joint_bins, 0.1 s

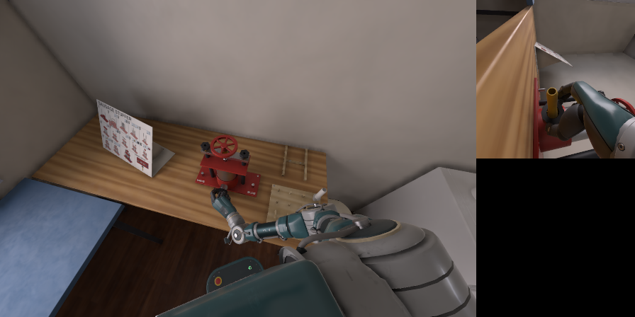R joints 17 26 -87 70 -84 -61 87, 452 -57 43, 83 -27 -48, 51 73 46, 44, tips 13 17 124, 23 75 126, 6 76 125, -10 41 57, -21 40 52. Torso joints 899. Base. Camera 117 -27 839, 53 -18 -83, -33 -94 0

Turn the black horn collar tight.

127 117 126 103 114 109 163 78 128 128 128 128 128 128 128 128 128 128 128 128 128 128 128 128 128 128 128
